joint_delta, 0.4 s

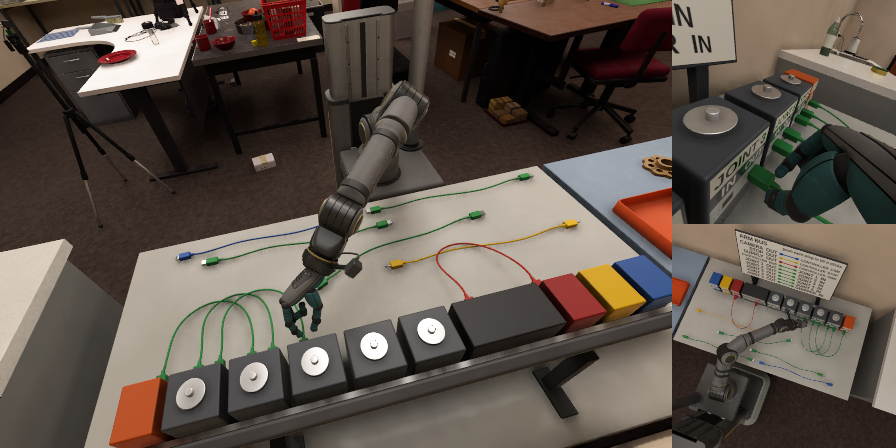R joints -5 45 -49 73 19 31 61, 612 -301 72, 48 3 -88, 9 -100 1, 6, tips 10 28 103, 13 55 105, 6 38 53. Torso joints 389. Base. Camera 879 -251 611, -69 7 -72, 20 98 -9

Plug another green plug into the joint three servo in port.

R581402663498464565130508t502493501i500504500m499498507 B500500500
